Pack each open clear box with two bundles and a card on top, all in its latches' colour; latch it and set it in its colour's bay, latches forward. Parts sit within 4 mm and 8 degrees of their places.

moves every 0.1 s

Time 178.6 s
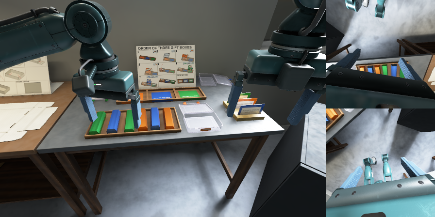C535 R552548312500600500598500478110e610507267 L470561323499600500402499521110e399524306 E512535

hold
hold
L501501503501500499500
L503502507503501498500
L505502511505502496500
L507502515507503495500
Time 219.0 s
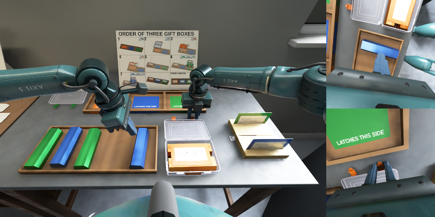C543 R534619363500600500600500502021e582542310 L477596323526597501503500400000e393539295 E500543

R500500500500500500497
hold
R500500500500500500497
hold
hold
R500500500500500500496
R500500500500500500509
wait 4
R500484502
R500468502
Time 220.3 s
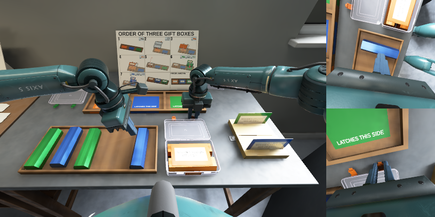C543 R534617363500600500600500502018e582541310 L477596323526597501503500400000e393539295 E500543

R500461500503500500500
R500464496505500500500
R500467493507500501500
R500470491508500501500
R501473488508500500500
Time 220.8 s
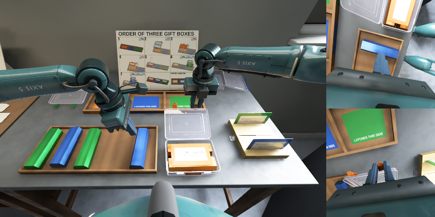C543 R534600362500600509600500502018e589530307 L477596323526597501503500400000e393539295 E500543

R501474485508500500500e516480489
R500476483507500500500
R500478481507500500500
R501480479507500500500
R501482478508500500500
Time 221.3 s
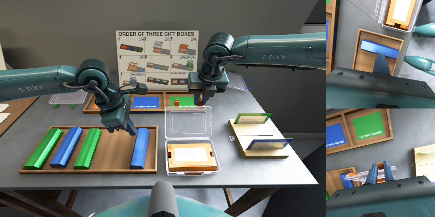C543 R534586352500597525600500502018e598522300 L477596323526597501503500400000e393539295 E500543

R501485477508499500500
R500487476507499500500
R500489474507500500500
R501492474507500500500
R501494474507500500500
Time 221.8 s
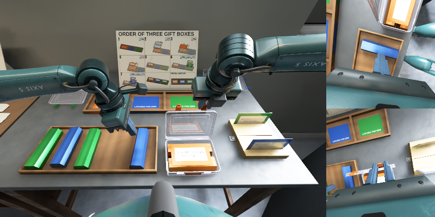C543 R535579338499592540600500502018e605518294 L477596323526597501503500400000e393539295 E500543

R501496473507500500500e509493490
R501499472506500500500
R501501471504500500500
R500505470500500500500
R500508468496500500500
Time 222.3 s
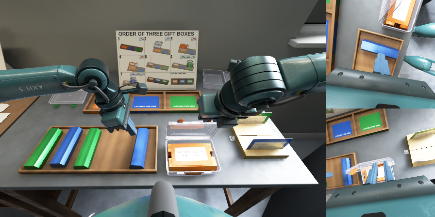C543 R535579323499588548600500502018e608516290 L477596323526597501503500400000e393539295 E500543

R501513465491500500500
R501518464488500500500
R501526463484500500500e498507504
R501532466482500499500
R501535472482500499500
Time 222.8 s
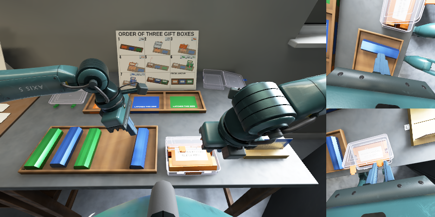C543 R535590304499596526600500502018e608519292 L477596323526597501503500400000e393539295 E500543

R500535479483500500500
R500532485486500500500
R500527490489500500500
R500523493492500500500
R500520495495500500512
